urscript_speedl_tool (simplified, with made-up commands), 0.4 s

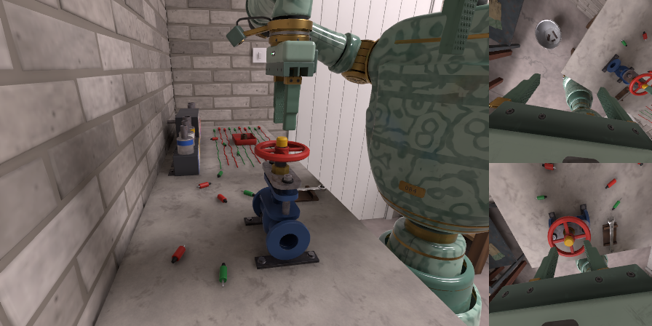R 70 86 447, -1 100 0, -15 0 99, 50. L 198 -22 174, 0 100 0, -48 0 87, 110. Base. Camera 334, 0 35 94, 100 0 0

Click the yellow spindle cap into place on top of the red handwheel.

right: speedl(in_tool([-0.118, 0.109, -0.100, 0.00, 0.00, 0.00]), a=5)
right: rq_move(140)
left: speedl(in_tool([0.000, 0.000, 0.000, 0.00, 0.00, 0.00]), a=5)
left: rq_move(0)
set_base([0.000, 0.000, 0.000])
